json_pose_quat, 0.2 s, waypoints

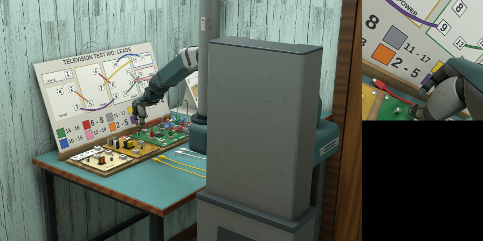R 302 770 62, 5 14 -99, 31 94 14, 9, tips 15 30 124, 15 65 125, 7 43 75. Base. Camera -1073 -563 698, 74 60 -31, 63 -78 0
{"arm": {"position": [0.302, 0.770, 0.062], "rotation": [0.013, 0.159, 0.985, 0.071], "gripper": 0.009, "thumb": [0.015, 0.030, 0.124], "index": [0.015, 0.065, 0.125], "middle": [0.007, 0.043, 0.075]}, "base": [0.000, 0.000, 0.000]}

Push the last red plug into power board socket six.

{"arm": {"position": [0.303, 0.773, 0.044], "rotation": [0.012, 0.159, 0.984, 0.077], "thumb": [0.016, 0.029, 0.124], "index": [0.015, 0.065, 0.126]}}
